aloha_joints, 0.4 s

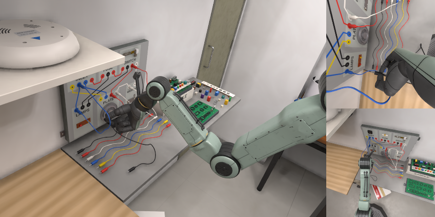R joints -49 24 104 9 -96 132, 469 539 181, 4 91 -40, 32 -39 -86, 0, tips 23 42 129, 25 66 131, 8 54 76, -13 52 67. Torso joints 732. Base. Camera -302 610 790, 78 -29 -55, -26 -96 13
[-0.861, 0.426, 1.815, 0.153, -1.684, 2.310, 0.00, 0.023, 0.042, 0.129, 0.025, 0.066, 0.131, 0.008, 0.054, 0.076, -0.013, 0.052, 0.067, 0.732, 0.000, 0.000, 0.000]

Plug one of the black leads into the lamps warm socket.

[-0.846, 0.646, 1.444, 0.155, -1.630, 2.366, 0.00, 0.023, 0.048, 0.126, 0.026, 0.061, 0.128, 0.008, 0.053, 0.076, -0.013, 0.052, 0.067, 0.732, 0.000, 0.000, 0.000]
